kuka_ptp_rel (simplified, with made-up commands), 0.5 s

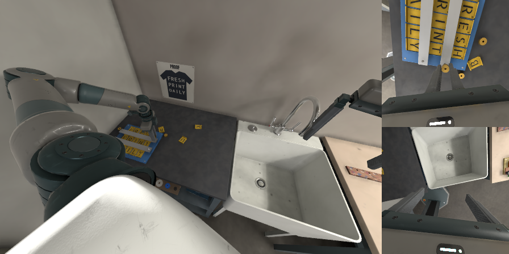R joints 115 36 -93 114 -67 92 -102, 504 -138 416, 0 0 -100, 0 -100 0, 128. L joints 63 93 -95 121 -107 62 161, 348 540 64, 0 0 -100, 78 63 0, 22. Torso joints 862. Base. Head 39 48. Camera 115 52 705, 52 42 -75, 63 -78 0

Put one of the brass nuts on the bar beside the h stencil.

R: PTP_REL {A1 0.03, A2 0.01, A3 0.01, A4 0.07, A5 0.02, A6 -0.01, A7 0.05}
L: PTP_REL {A1 -0.26, A2 0.01, A3 -0.17, A4 -0.10, A5 -0.24, A6 -0.46, A7 0.02}
L: GRIP(12.3)
